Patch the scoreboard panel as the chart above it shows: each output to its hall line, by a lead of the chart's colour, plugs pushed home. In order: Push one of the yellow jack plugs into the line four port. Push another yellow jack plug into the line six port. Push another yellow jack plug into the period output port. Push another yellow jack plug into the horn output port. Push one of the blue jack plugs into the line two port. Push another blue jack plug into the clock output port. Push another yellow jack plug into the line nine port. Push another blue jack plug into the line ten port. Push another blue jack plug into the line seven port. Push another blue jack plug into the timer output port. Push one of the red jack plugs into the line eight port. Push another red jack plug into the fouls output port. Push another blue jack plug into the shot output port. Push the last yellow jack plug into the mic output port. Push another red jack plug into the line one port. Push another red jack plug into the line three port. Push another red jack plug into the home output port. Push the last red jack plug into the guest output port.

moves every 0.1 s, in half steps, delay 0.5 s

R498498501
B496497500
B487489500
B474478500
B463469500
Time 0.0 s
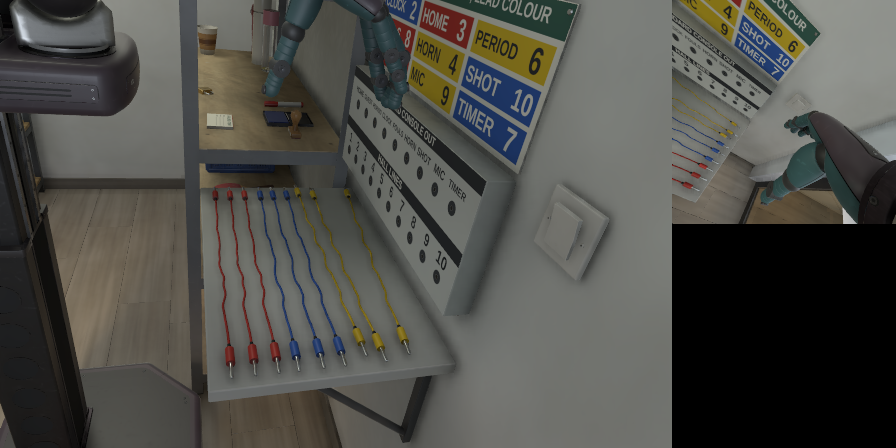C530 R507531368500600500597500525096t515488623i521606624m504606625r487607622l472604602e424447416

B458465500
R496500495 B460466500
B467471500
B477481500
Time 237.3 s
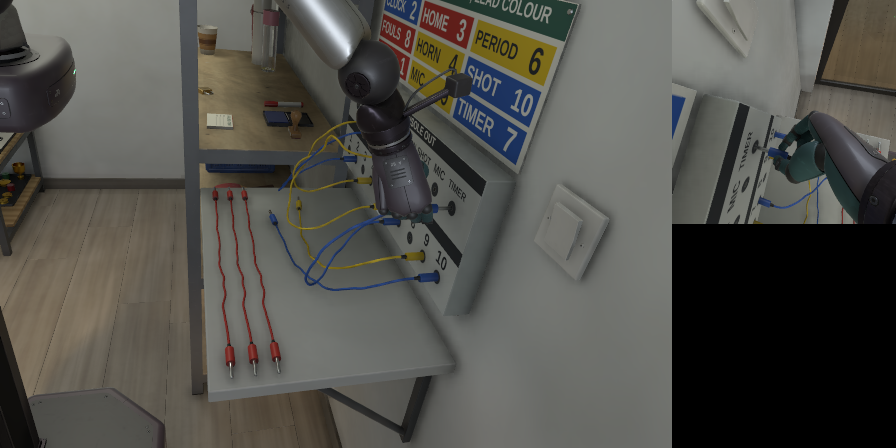C530 R550582408542564564519563424001t516535623i516559624m507545563r490544555l478542551e454475409

R510498503
R515498505
R516496507
R516496507t501513496i502485495
R514496508t502517494i503482493
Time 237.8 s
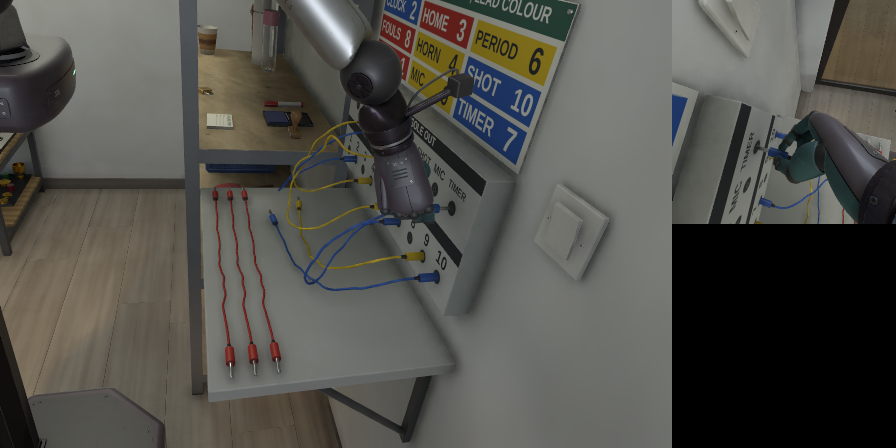C530 R550582409542564564519563424001t516535623i516559624m507545563r490544555l478542551e454475409

Rt502520492i504479491
Rt503523491i504476489
Rt504526489i505474487
Rt504528487i505471485
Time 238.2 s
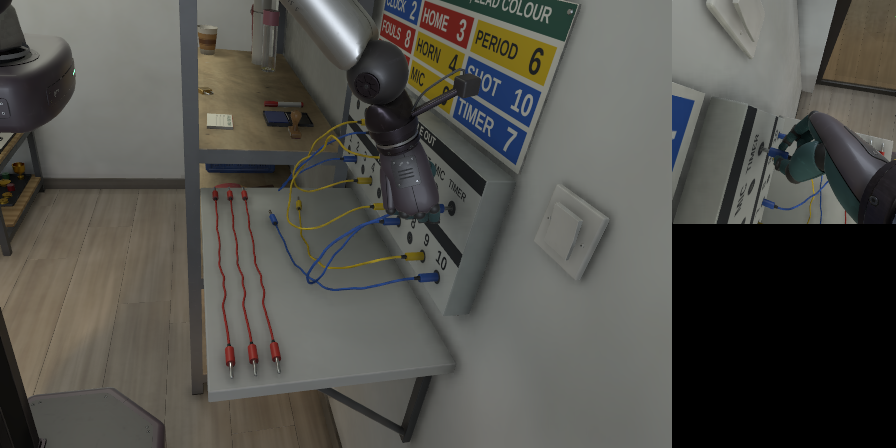C530 R553582409542564564519563424001t515535623i516559624m507545563r490544555l478542551e455477410

Rt506528487
R500500506t507529486
R497504508500500500500t501512496i502487495
Rt497496501i500502500
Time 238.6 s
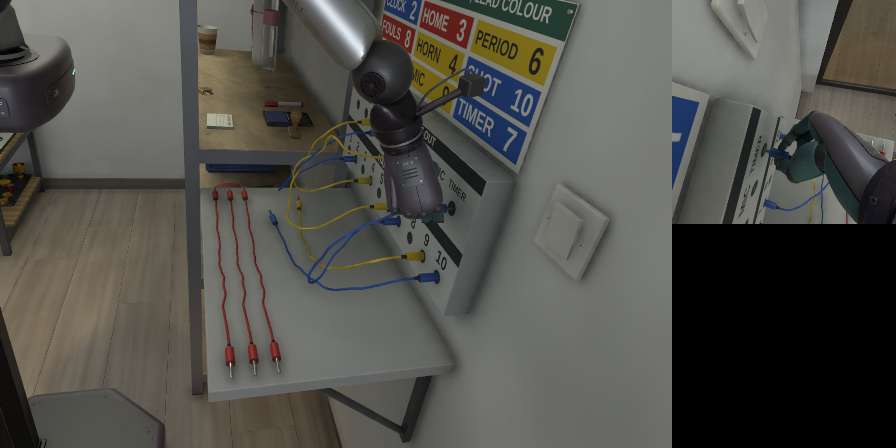C530 R553582409542564564519563424000t514537623i518557624m507545563r490544555l478542551e455477411

R492506507t498493501i500504500
R486508508t498492501i500506500
R474510506i500504501
R463506499
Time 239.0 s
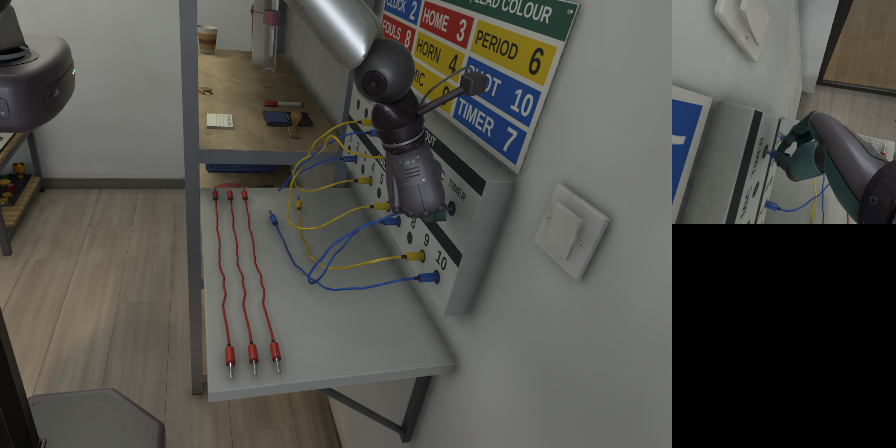C530 R554581409543564563519562424000t516541622i517555624m507545563r490544555l478542551e455477410

R461500494t499499500
hold
hold
Rt500498501i499500500m500499503r500499502l500499501
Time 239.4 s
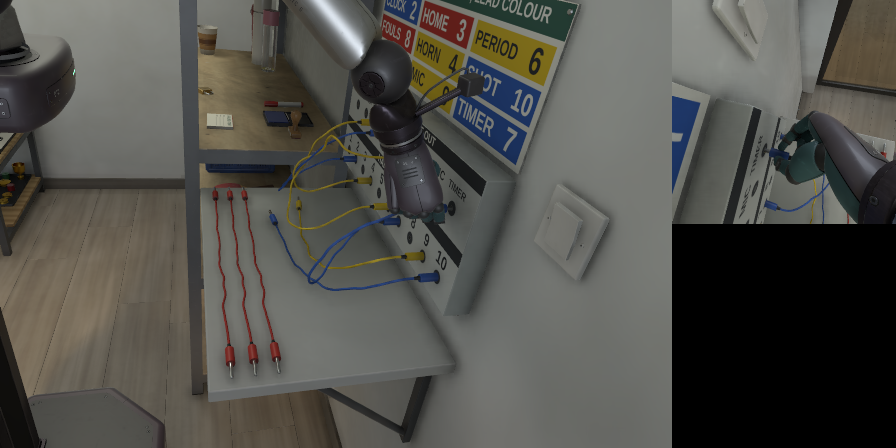C530 R553582409543564563519562424005t515533623i517561624m507545563r490544555l478542551e455476411

Rt501497501i499502500m500499507r500497504l501497503
Ri499503501m500498507r500498504l501498505
R496498500t501504501i499499501m499499508r500498509l501499508
hold
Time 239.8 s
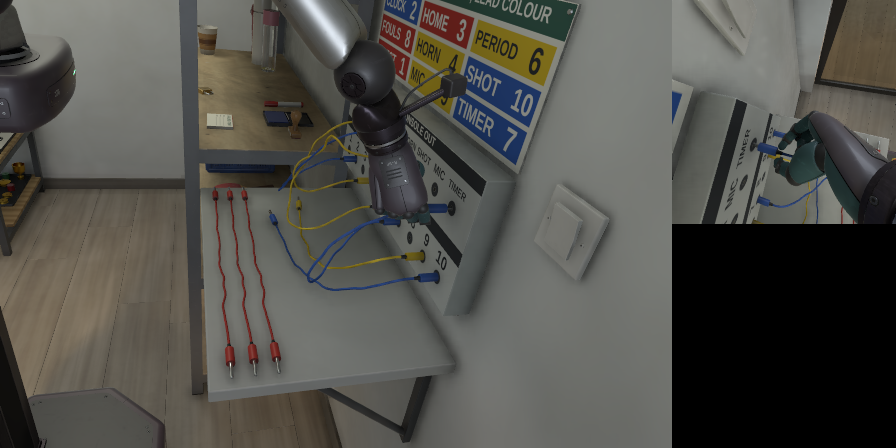C530 R548582409543564563519562424005t514532623i517561625m507545563r490544555l478542551e453474409

Rt500505500i500495500
Rt500506500i500494500
Rt500505500i500494500
Rt500505500i501494500
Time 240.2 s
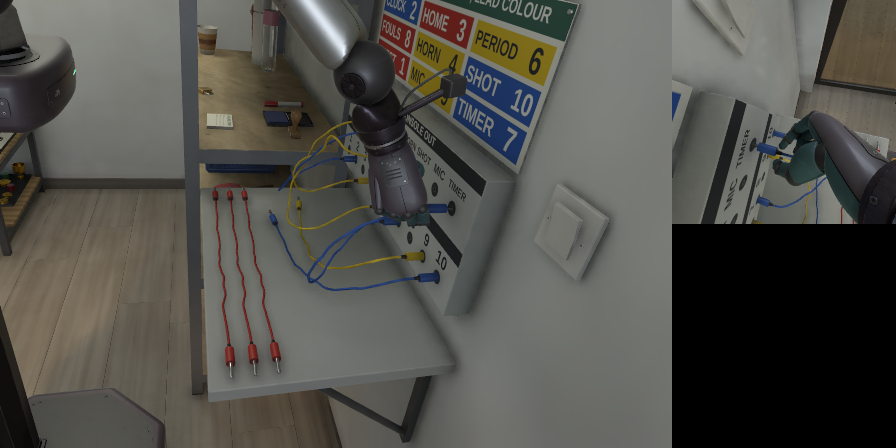C530 R548582409543564563519562424007t515531624i516563626m507543571r490541561l479539556e453474409

R498498501t500506500i500499500
R506498504t501508497i502491497r500500499l500500499
R511498506t502515495i503483494m500500497r500500497l500500497
R519496510t502519492i504477491
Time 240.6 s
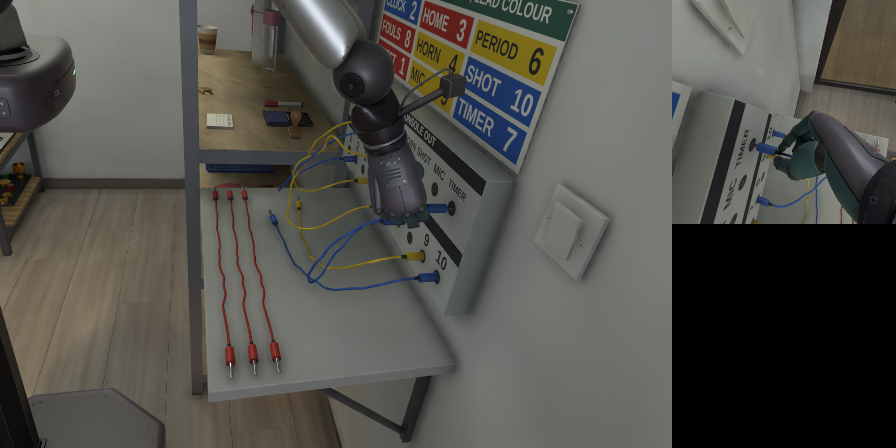C530 R548582409543564563519562424000t515537625i516557626m506543574r490540566l479539560e453474409

R527494513m500500497r500500497l501500497
R534492517m500500497r500500497l501501498
R534494517m500500497l501501498
R527494515m500500497r500500497l500500498
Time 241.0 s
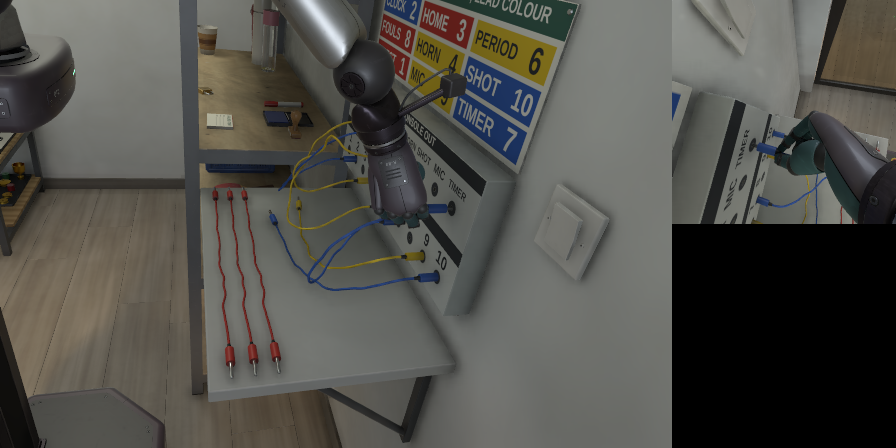C530 R548583409543565563518562424000t514540625i516556626m506543572r490540564l479539558e453474409

Rm500500497l500500498
Rm500500497r500501497l500500498
hold
Rm500500497r500501498l500501498
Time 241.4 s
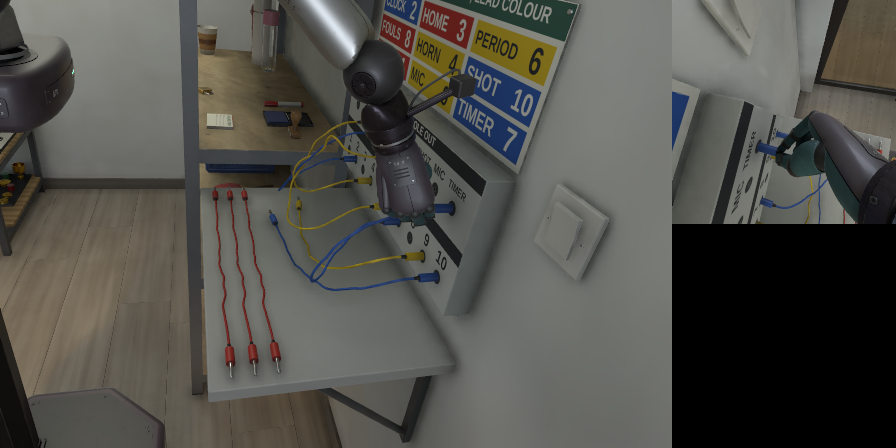C530 R551582409542565563518562424000t513541624i516556626m506543569r490540561l479540555e455476411

hold
R516494513t504515495i503481493m500501499
R506494510t503504498i501492497m500501503r500500503l501499502
R493492505t503491500i500505499m500500509r500499504l501498506
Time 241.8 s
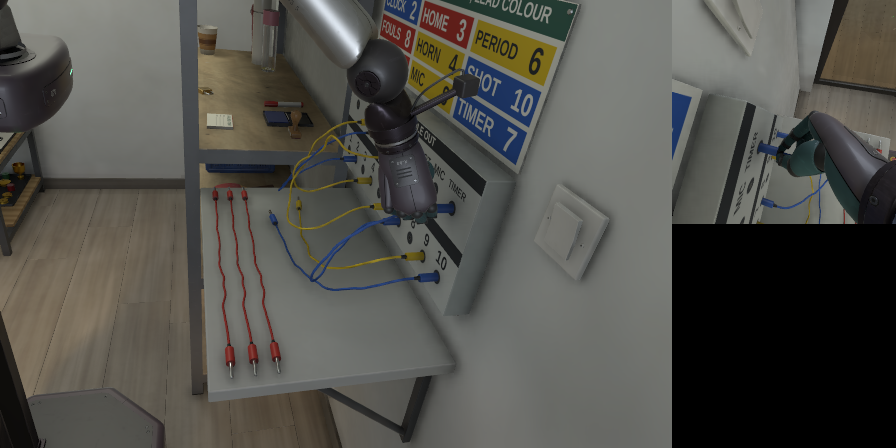C530 R551582410542565563517563424000t512541624i516556627m506543566r490541558l479540553e455477412

R479488495t502486501i499509499r500499508l500499504
R463482482499498496500t502485501i500509499m500500503
R448476467497494497500t500492500i499507498m500500502r500501503l500500502
R441474459490490495500t500498500i500503500m500500502r500500502l501499503
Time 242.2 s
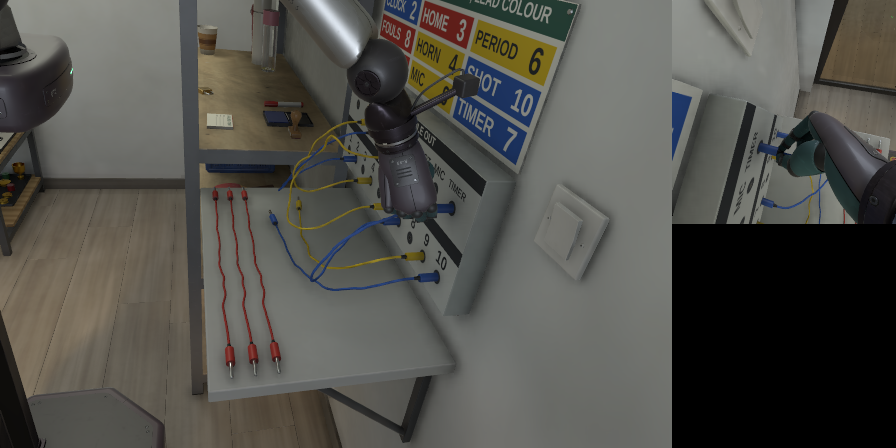C530 R551582410542565563517562424000t513541624i516557627m506544564r490541558l478541552e455476412

R444474455484482493500i499500500
R451484461477476492500i500499501
R456496470472472489500i500498500m500500501
R458508480468468489500
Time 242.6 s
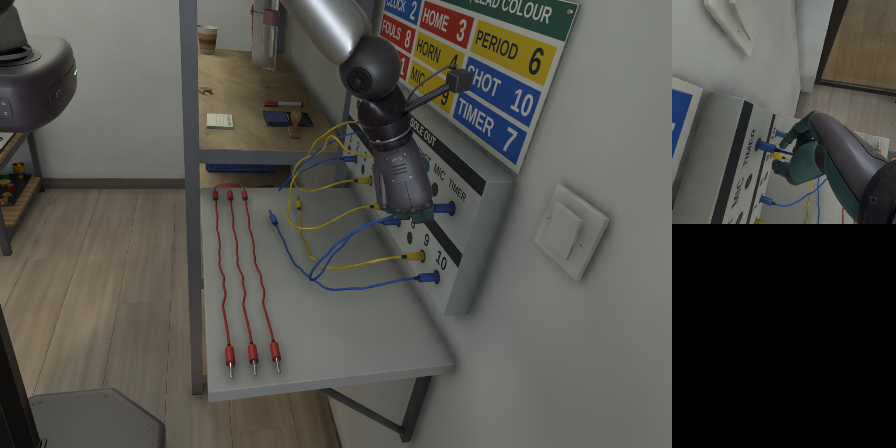C530 R547580408542565563520562424013t515527625i515567625m506544572r490540565l478540557e452472409

R459516488467466487500
R457522495466466490500
R456524498468466489500
R457524500466466490500
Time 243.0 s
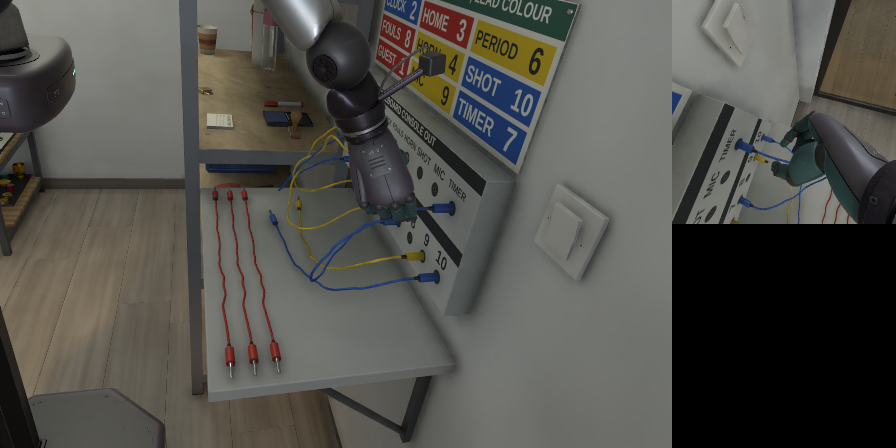C530 R538577401538570560531552420013t515527625i515567626m506544574r490540566l479539559e445466404

R459526499466466490500
R459528499467466492500
R458530502466468494500
R458532502466468494500
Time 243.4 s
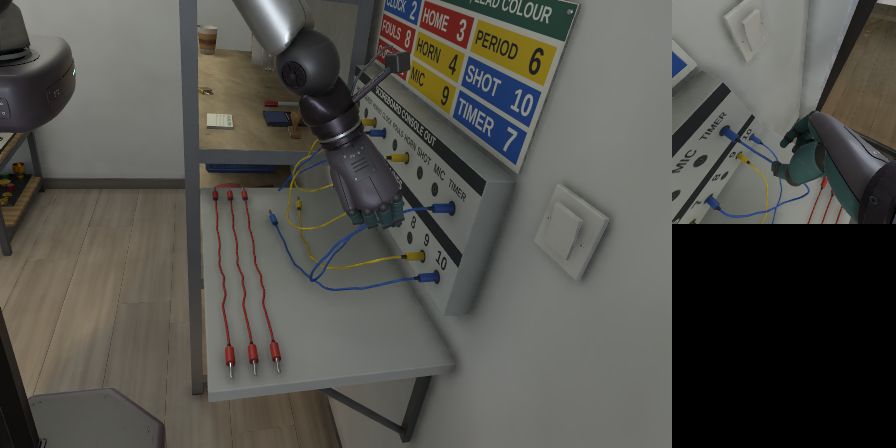C530 R531581399532579553550533420013t515527625i515567625m506543574r490540566l479539559e443465402

R458534502464468497500e519508533
R460536501464466497500e522512534
R460538501464466497500
R460538503464468497500
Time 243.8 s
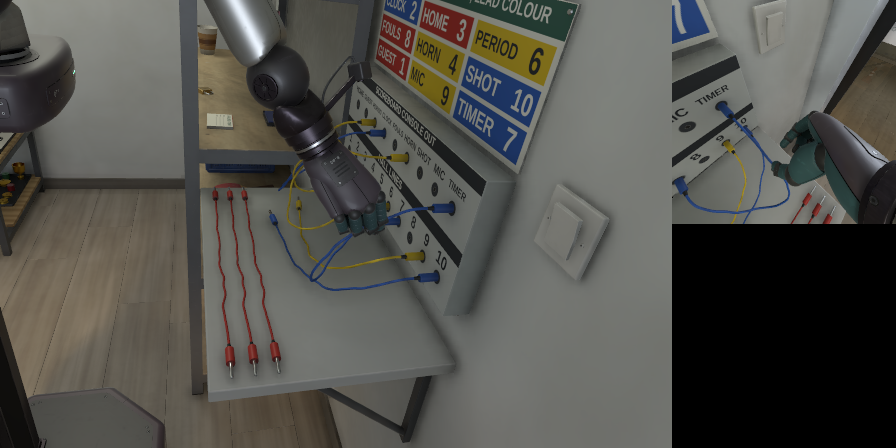C530 R524586398527587542567515427013t515527625i515567625m506543574r490540566l479539559e443465402

R458540503465468499500
R460540503464468501500
R462544502462470502500
R463546504462470502500
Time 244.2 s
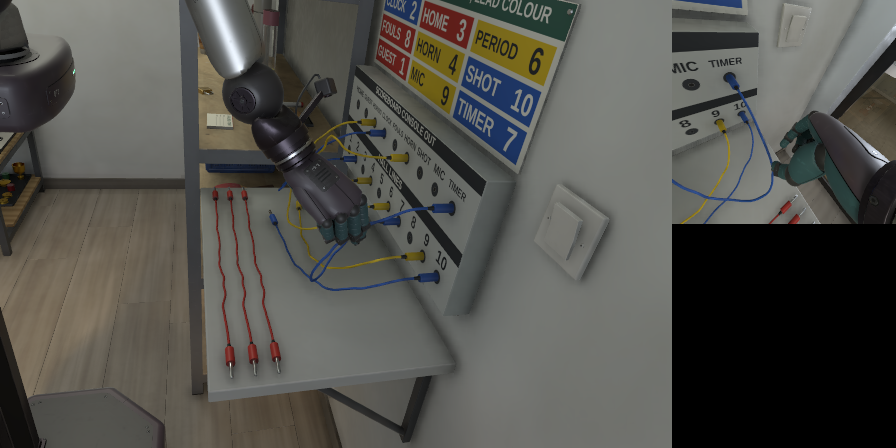C530 R517594398521594526581498442013t515527625i515567625m506543574r490540566l479539559e446466407

R464548506463470504500
R463548504461470505500
R465548503461472505500
R467552504461472505500
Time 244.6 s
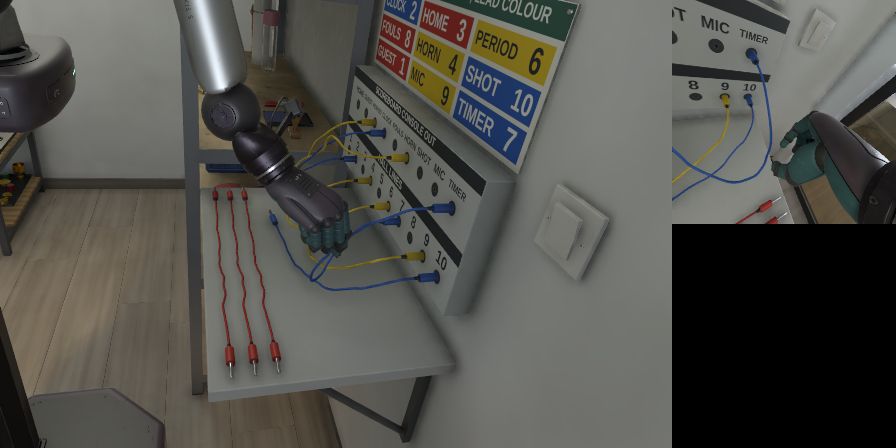C530 R511600398518598511590489457013t515527625i515567625m506543574r490540566l479539559e451470415

R468554506462472506500
R470556505461474509500
R470556505461474509500
R474558506461474509500
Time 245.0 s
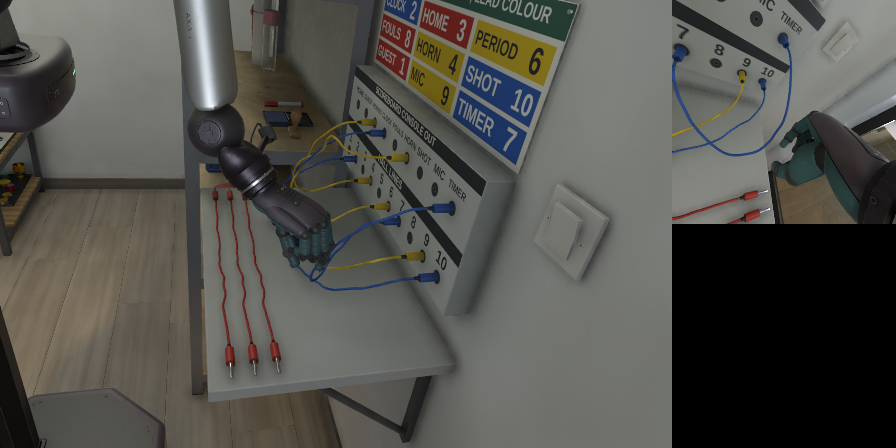C530 R505608398515598492596483477013t515527625i515567625m506543574r490540566l479539559e457477426

R476560505461474509500
R481564501461476509500
R486570497461476509500
R491570495462478508500
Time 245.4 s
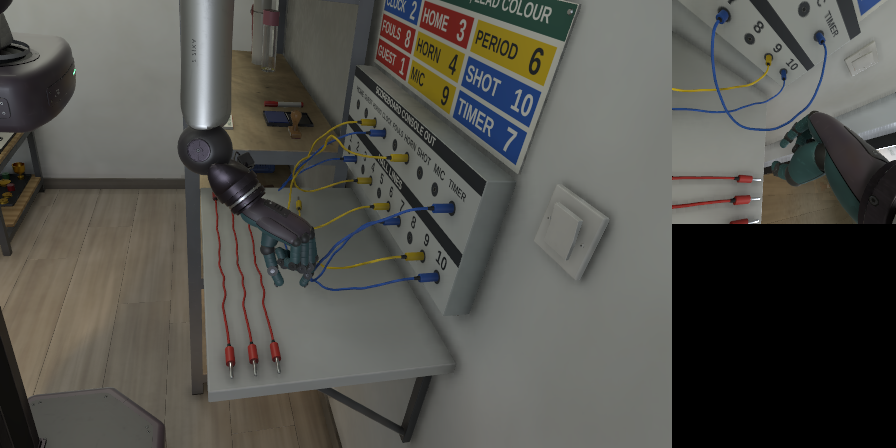C530 R500617398514595472599485496013t515527625i515567625m506543574r490540566l479539559e462489438

R495566493464480508500
R498556494471484507500
R498542494478488504500
R500526496488492503500
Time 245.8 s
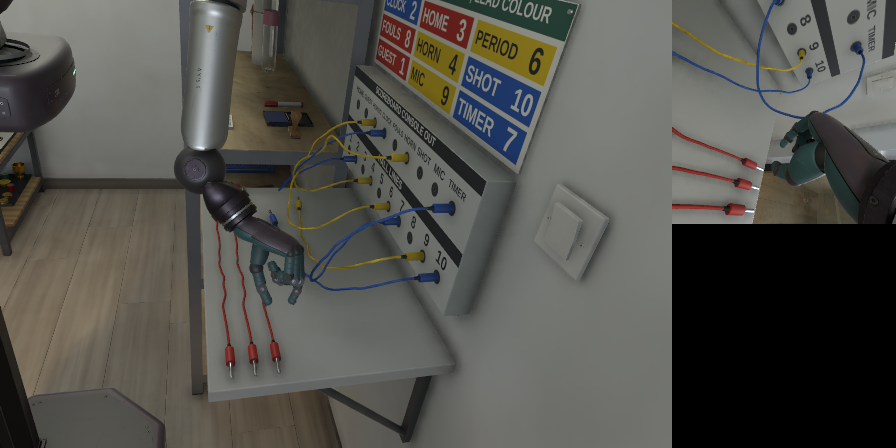C530 R497629398514586451599492515013t515527625i515567625m506543574r490540566l479539559e464504452

R499512496494496500500
R499504498
hold
hold
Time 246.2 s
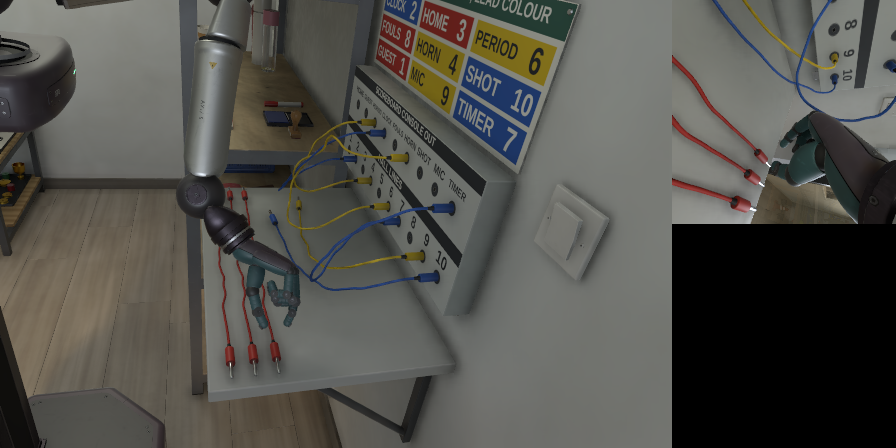C530 R497638396516578440597499524013t515527625i515567625m506543574r490540566l479539559e462519461

hold
R501512491
R502524484500502500500
R503536480
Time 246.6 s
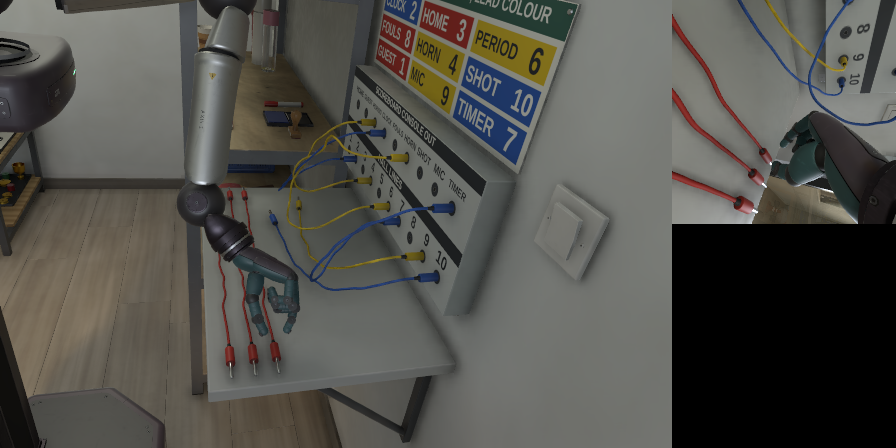C530 R497639396517576438597500526013t515527625i515567625m506543574r490540566l479539559e462522463

R503538481
R501534487
R501524491
R499514496
hold
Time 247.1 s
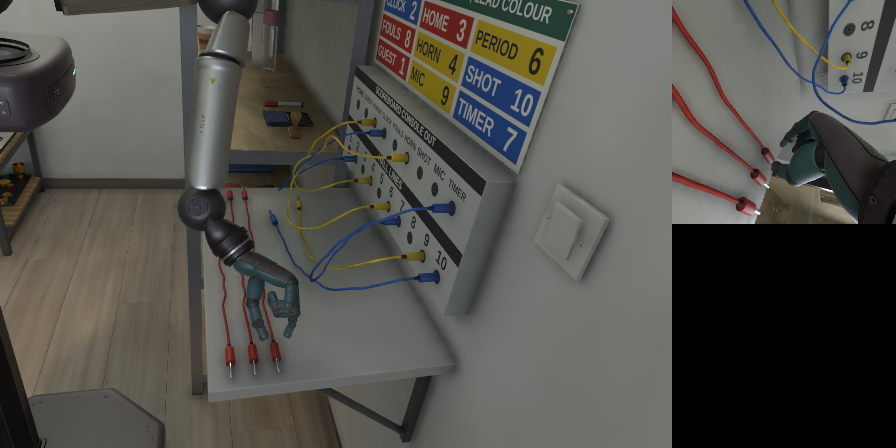C530 R498643394516576437597500525013t515527625i515567625m506543574r490540566l479539559e462525461

hold
hold
R499502498t501506500i501495500
hold
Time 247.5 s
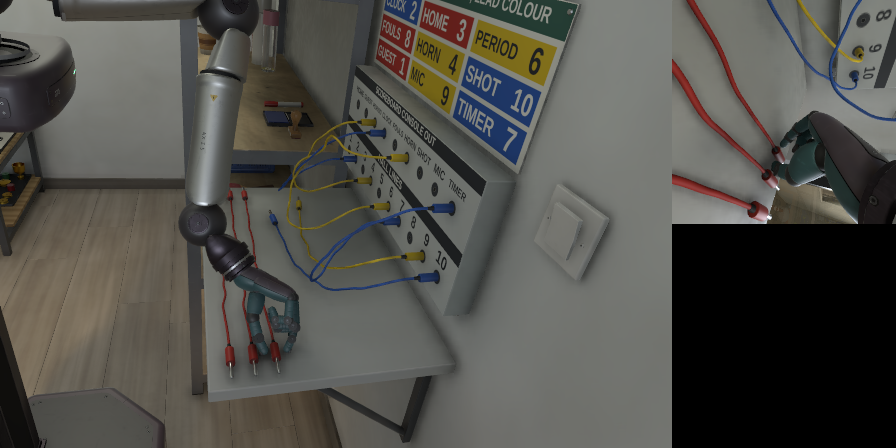C530 R498647393516576437597500525013t514527625i515567625m506543574r490540566l479539559e463530459

Ri501494500
Rt501506500i501493500
Ri501493500
Rt500505499i501492499
Rt500502499i501494498
R497504497t502514495i503483494m500500498r500501498l500501499
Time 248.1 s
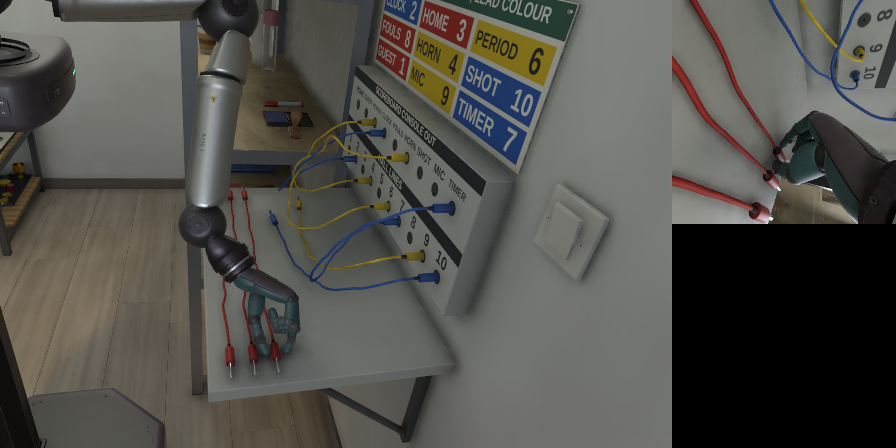C530 R498647393517576437597500525007t515532625i515564626m506544574r490540566l479539559e463530459

Rt503526489i505472487m500500497r500500497l500500498
Rt504534484i507465482m500500497l500500497
Rt504532484m500500497r500500497l501500497
Rm500500497r500500497
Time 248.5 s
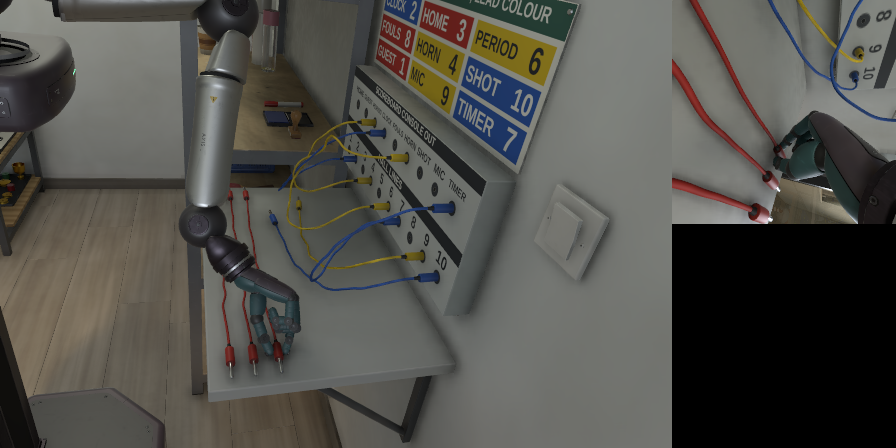C530 R498647393517576437597500525003t515535625i515562627m506544574r490540566l479539559e463530459

Rm500500497r500500497l501501498
Rt505531485m500500497r500500497l500500498
hold
Rm500500497r499500497l500500498
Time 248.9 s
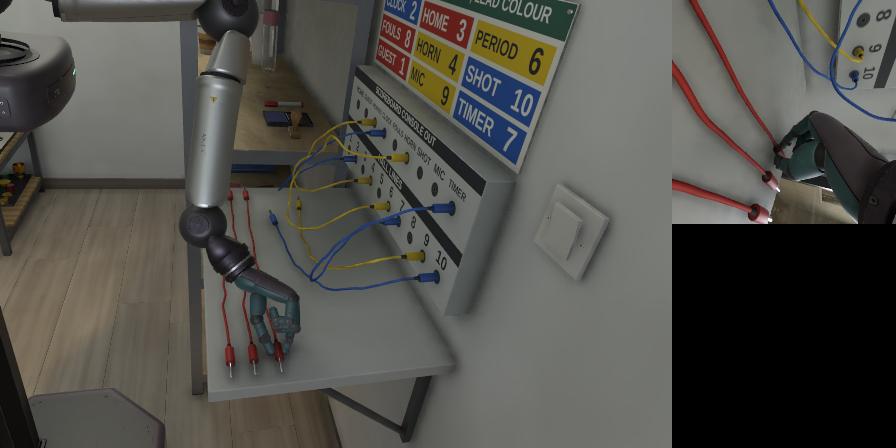C530 R499647393517576437597499525000t515537624i516560626m506544572r491540564l479539557e463530459

R495494498501500502500
R495480498501498502500m500500497r500501498
R496456500500492504500m500500497l500501499
R497434503498484505500t503524489i505472487r500501499
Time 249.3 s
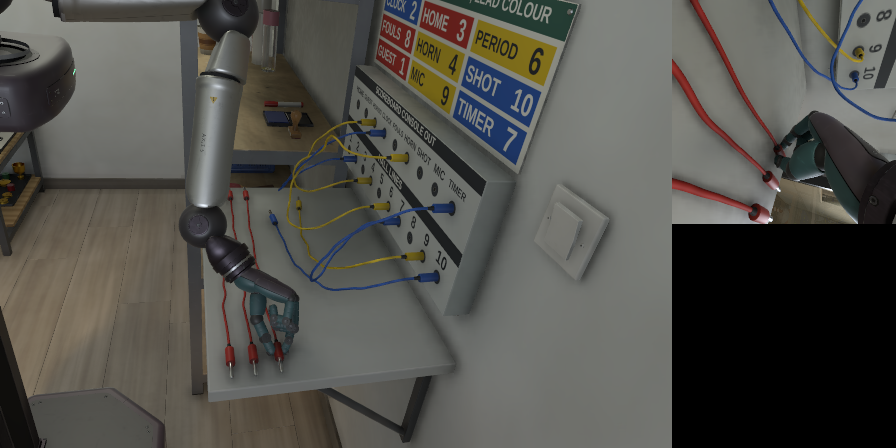C530 R499647393517576437597499525000t515537624i515560626m506544567r491540560l479539554e463530459

R495422509495476509500t502516494i503480492m500501498r499501498l500501499
R494416511494466511500t502514495i503482494l500501499
R491418514492460514500r500501499
R489424517493456516500t502517494i503481493r500502500l500501500
R491430521491454514500t503520492i503477491
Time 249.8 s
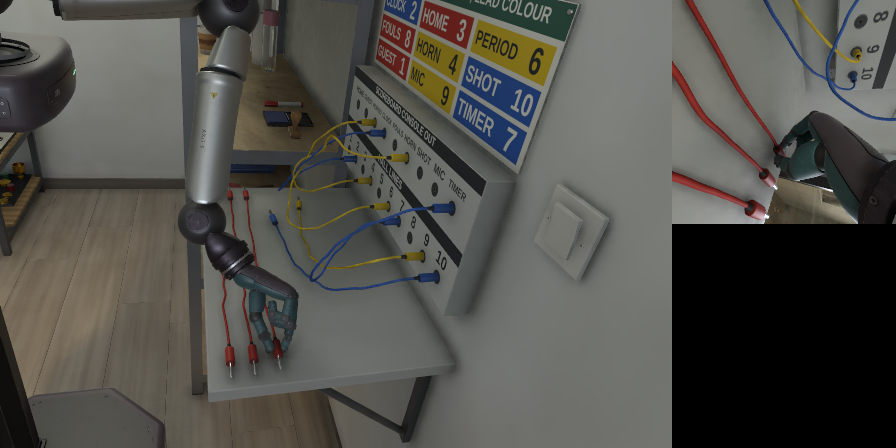C530 R498643393517576438596501528000t515537624i516560626m507544564r491541557l479540552e463525459

R494436524491454514500t503519493i503479492r500501499e484438504
R498440527491452514500t502515495i503483494e483444505
R507444529492452512500t502517494i503481493
R518450534492452512500t502516495i503483494
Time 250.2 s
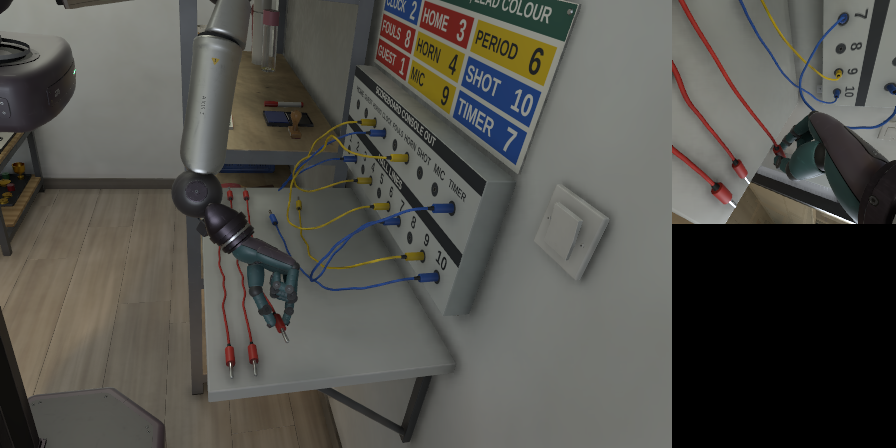C530 R497630395524575439589509546001t515536624i516560626m507545562r490542556l478541551e462511459

R528458538491454510500
R538464543491452510500
R545470545490452508500t502516494
R549476548491452506500
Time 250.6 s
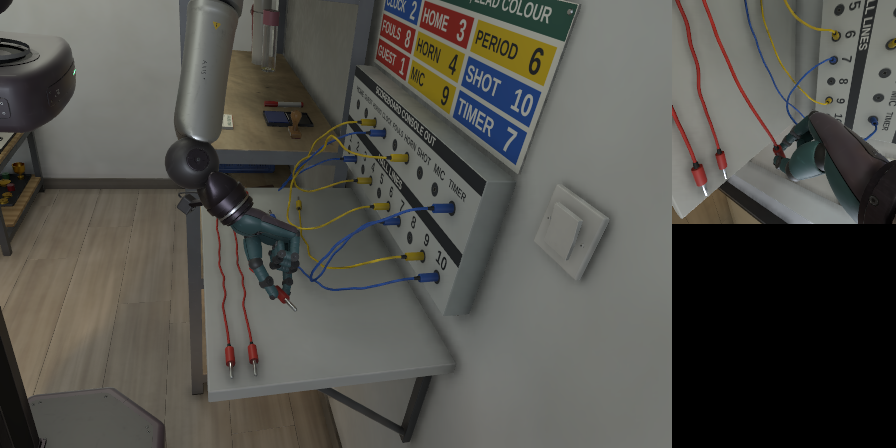C530 R497619400534574443572519567001t515536624i515560626m507545562r490543556l478542551e459501460

R551480549491452506500
R555486552491452504500
R558490550493452503500e500508506
R561496551492452501500
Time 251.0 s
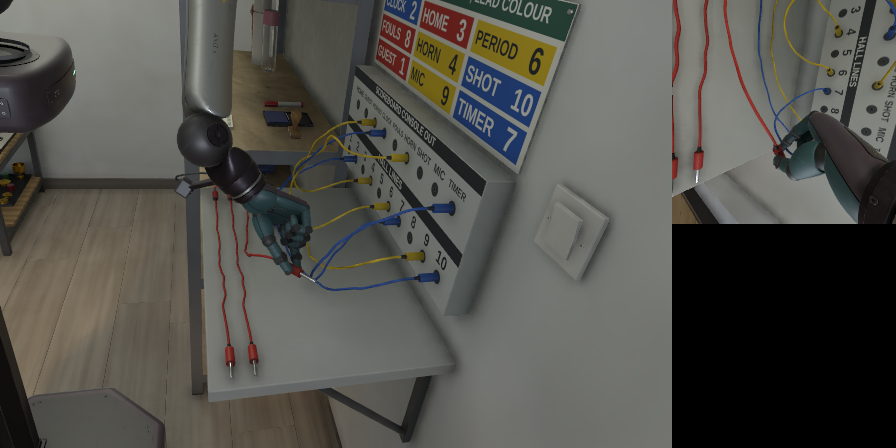C530 R503612407545574450549526583002t515536625i516560626m507545562r490543555l478542551e457494461

R565502552494452500500
R570510552493454498500
R576514552495456498500t502517494i503481493
R577516549495460498500t502516495i503483494
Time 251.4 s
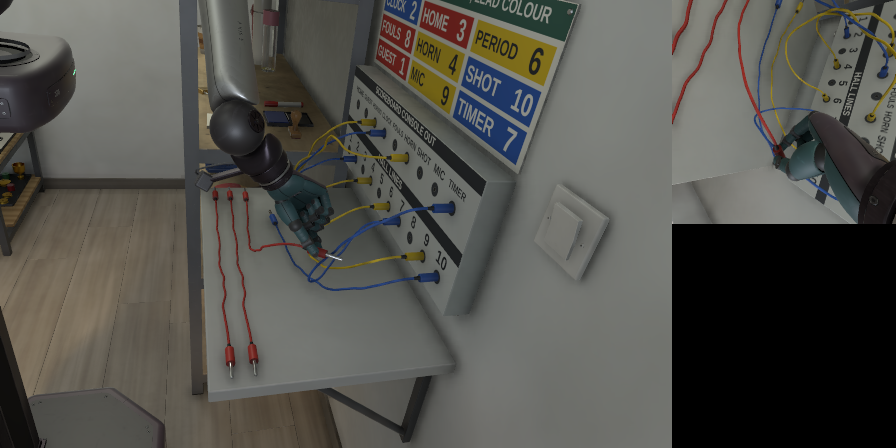C530 R512609416555573460524533592001t515536624i516560626m507545562r490543555l478542551e456493461

R573516544495466498500
R561514536497472499500t501516494i503482493
R545510527497480499500
R528506517499488498500
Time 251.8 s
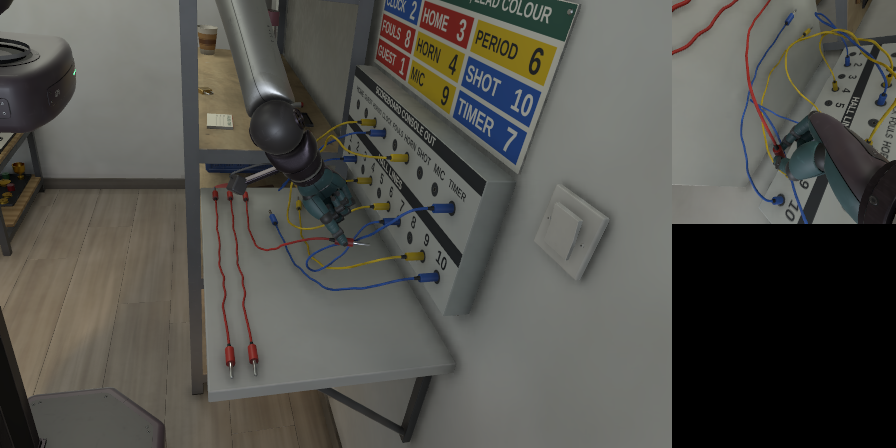C530 R526610426565571475495537593001t515536624i515560626m507545562r490543555l478542551e458498461

hold
hold
hold
hold
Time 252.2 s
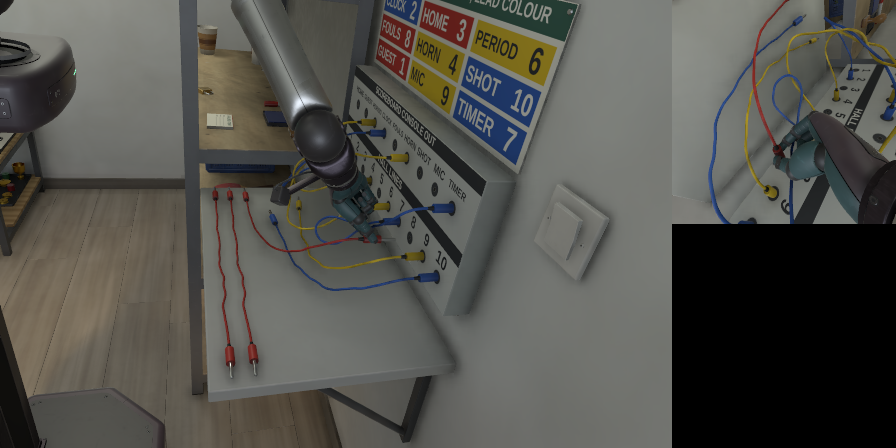C530 R537612433569571484480539590001t515536624i516560626m507545562r490543555l478542551e460504460

hold
hold
R499498498
hold
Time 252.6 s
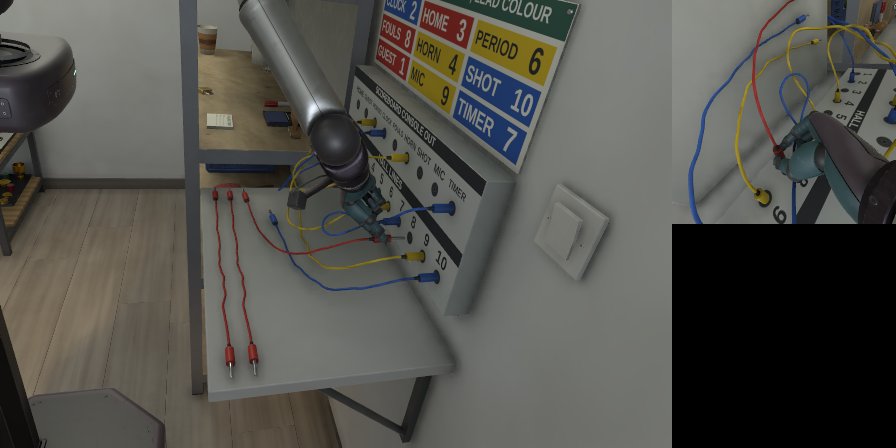C530 R539613435570570487477540589002t515536624i516559626m507545562r490543555l478542551e461505459

hold
R506498498499498503500
R510498498498496505500
R517496500
R520498503
R521498505500498500500
R521498505
R519498505
R517498504
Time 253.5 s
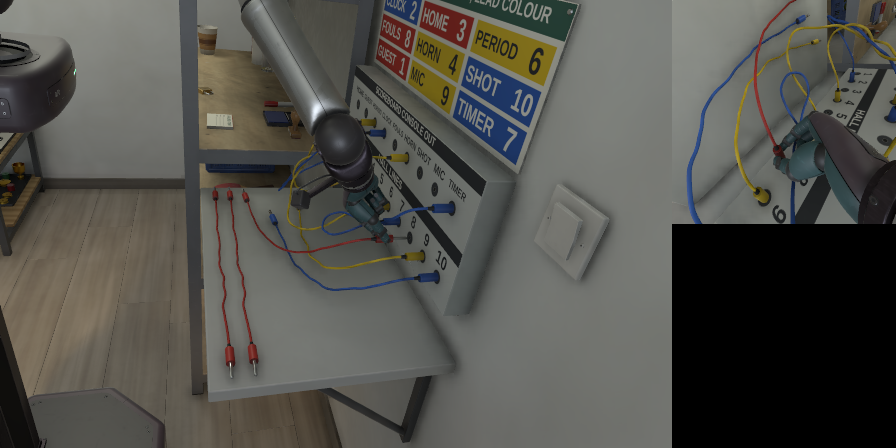C530 R541613435569571487475540588002t515536624i516559626m507545562r490543555l478542551e461506459

R517496504t501518494i503481493
R516496502t501521492i504478491
R513498501t502525490i505475489
Rt502528488i505472487
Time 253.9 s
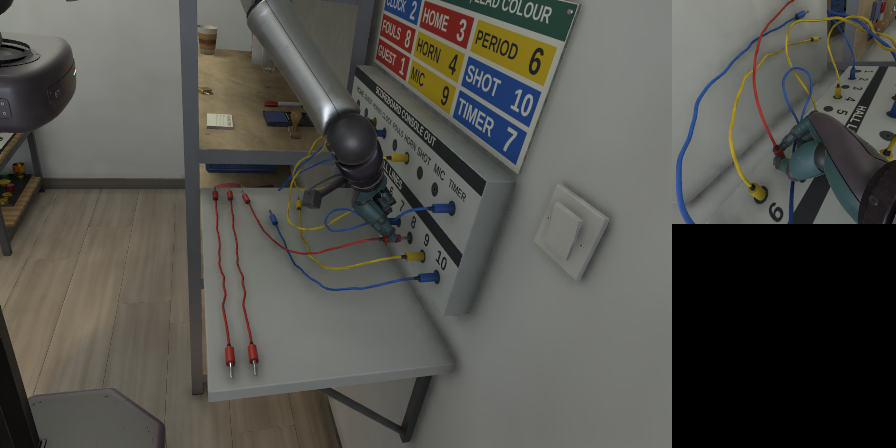C530 R545613436569572488474540588002t516536624i516559626m507545562r490543555l478542551e462508458

Rt502531486i506469485
Rt503533484i507466482
hold
hold
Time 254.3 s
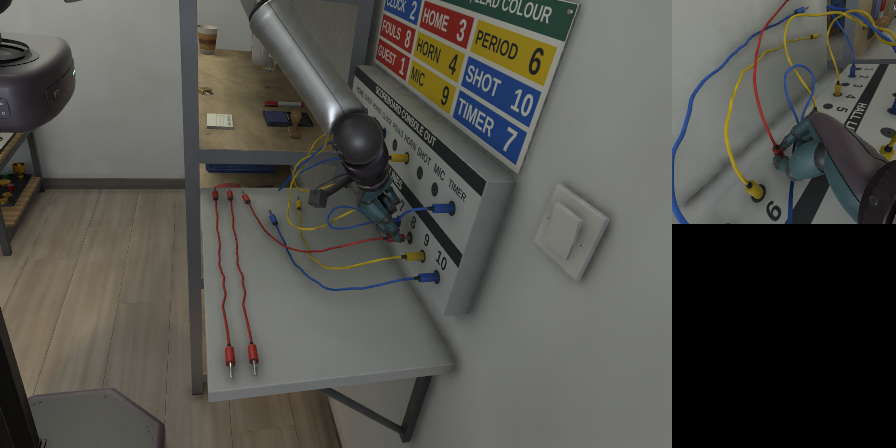C530 R546613436569572488474540588001t516536624i516559626m507545562r490543555l478542551e463509457

R502498499t502530486i506469485m500500501r500500501
R499498498t500516494i503483493m500498504r500498503l500499501
R495500498t499499499i500499498m500497507r500498506l500499504
R489500498t498493500i499505499m500499510r500498509l501498505
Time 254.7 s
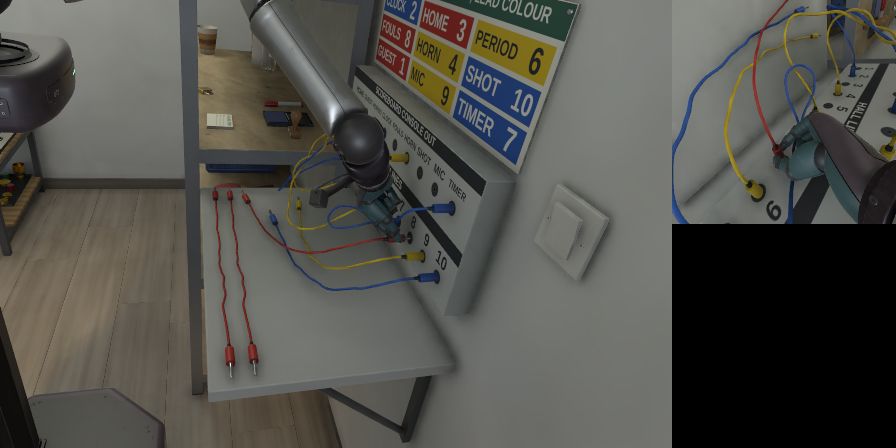C530 R547613436569572488474540588001t517536624i516559626m507545562r490543555l478542551e463509457

R472500494t499492500i499505500m499501509
R460498490t499493500i499505500
R464498490t500497500m499501505r500500502l500500502
Rt500500501m500501504
Rt500501500l500500502
